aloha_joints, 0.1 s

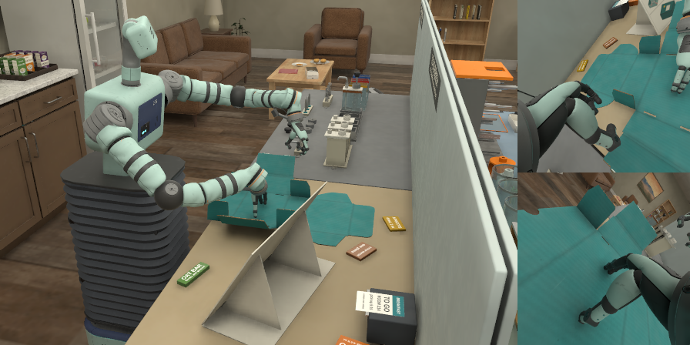R joints 54 26 -45 77 99 -78 -27, 505 -13 13, 1 3 -100, 0 100 3, 81, tips 13 -9 102, 18 89 104, 4 90 105. L joints 66 51 -42 79 104 -86 35, 592 192 156, -25 -11 -96, -86 48 17, 28, tips 13 -11 91, 13 -67 91, 5 -37 63. Torso joints 228. Base. Camera 909 -1549 878, -23 88 -41, 97 25 -1
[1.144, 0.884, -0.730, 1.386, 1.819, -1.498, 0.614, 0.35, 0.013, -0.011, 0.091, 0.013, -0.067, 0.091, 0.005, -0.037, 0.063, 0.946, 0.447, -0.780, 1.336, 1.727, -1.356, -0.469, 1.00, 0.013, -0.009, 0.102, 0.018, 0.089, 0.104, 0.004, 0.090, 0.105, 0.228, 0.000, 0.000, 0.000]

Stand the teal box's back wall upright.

[1.162, 0.800, -0.689, 1.272, 1.890, -1.524, 0.262, 0.35, 0.013, -0.011, 0.091, 0.013, -0.067, 0.091, 0.005, -0.037, 0.063, 0.942, 0.437, -0.796, 1.301, 1.707, -1.358, -0.471, 0.88, 0.017, -0.006, 0.102, 0.017, 0.088, 0.104, 0.004, 0.068, 0.107, 0.227, 0.000, 0.000, 0.000]
